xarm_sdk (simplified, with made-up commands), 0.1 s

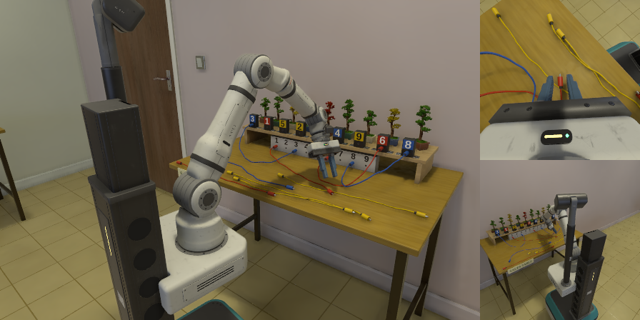R 556 -105 76, -24 -52 -82, -91 41 1, 26. Base. Camera -370 -766 568, 57 74 -36, 78 -63 -4
arm.set_servo_cartesian([555.9, -104.9, 76.2, 179.6, -35.1, -113.8])
arm.set_gripper_position(203)
base.move(0.0, 0.0, 0.0)

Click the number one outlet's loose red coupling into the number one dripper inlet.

arm.set_servo_cartesian([556.7, -105.8, 71.6, 179.7, -35.6, -114.8])
base.move(0.1, 0.0, 0.0)
